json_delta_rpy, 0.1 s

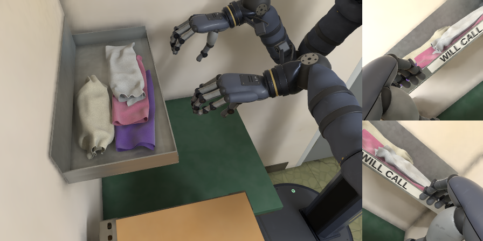R 512 -329 347, 50 -3 -87, 87 -5 50, 66, tips 15 6 125, 21 88 125, 4 87 126, -13 88 122, -27 89 109. L 523 -114 347, 47 -14 -87, -84 24 -49, 66, tips 15 -7 125, 21 -88 126, 4 -87 126, -13 -88 122, -28 -89 109. Camera 713 286 818, -18 -62 -76, -96 28 -1

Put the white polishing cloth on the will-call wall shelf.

{"right": {"position": {"x": -2.4, "y": 2.0, "z": -7.6}, "rotation": {"roll": 0.0, "pitch": 0.9, "yaw": 0.0}, "grip": 0.72}, "left": {"position": {"x": -3.0, "y": 2.8, "z": -7.4}, "rotation": {"roll": 0.2, "pitch": 0.8, "yaw": 0.1}, "grip": 0.72}}
